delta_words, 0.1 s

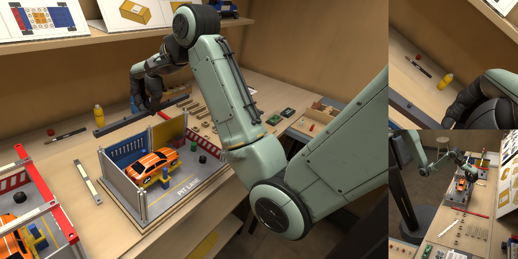R -100 297 514, -2 100 5, -74 -5 67, 9, tips 19 41 149, 31 69 150, 8 69 150, -14 52 67. Base. Camera 1292, 5 57 82, 100 -8 0

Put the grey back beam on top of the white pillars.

R down 19 close 9t501517494i499492497m499491496r500500500 B500500500
